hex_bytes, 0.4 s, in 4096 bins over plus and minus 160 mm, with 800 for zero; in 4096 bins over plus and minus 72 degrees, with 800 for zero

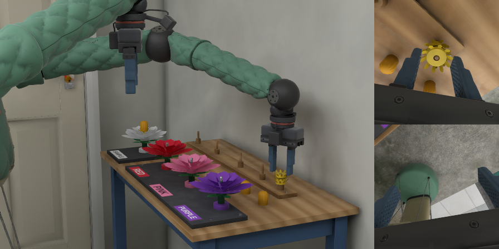R -122 203 1344, 0 100 0, 4 0 -100, 110. L 257 493 1662, 0 100 0, 77 0 -63, 42. Camera 565, 0 21 98, 100 1 0

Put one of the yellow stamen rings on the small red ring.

8008008008008008000007F778B6CC80280080FB11
